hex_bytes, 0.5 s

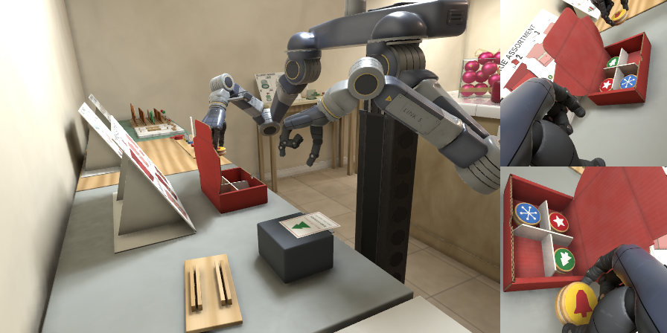R -127 274 1090, -6 100 1, -22 0 -98, 33, tips 15 13 125, 15 76 126, 6 45 63, -10 42 57, -22 41 52. L 97 218 752, -19 97 11, 83 23 -52, 37, tips 15 -11 124, 15 -82 125, 6 -43 74, -10 -40 66, -21 -39 59. Base. Camera 397, -2 30 95, 100 6 0

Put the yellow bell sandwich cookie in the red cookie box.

B4DAB9979800800800D138008008008008008008008008007FB80D7F97FA8107F17FD8038018008008009D8800800800800800800800800800800800800800800800800800800
